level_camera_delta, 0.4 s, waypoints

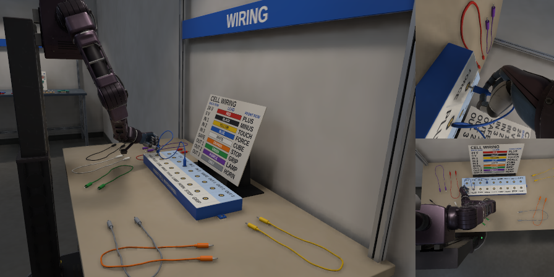R -212 403 1364, 88 47 -4, 4 0 100, 2, tips 14 28 90, 15 48 92, 6 38 53, -8 37 46, -18 35 42. Base. Camera 481, 1 25 97, 100 -3 0

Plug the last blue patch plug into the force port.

R500502500500500500498t502510496i502492496m500500500r500500500l500500500 B500500500
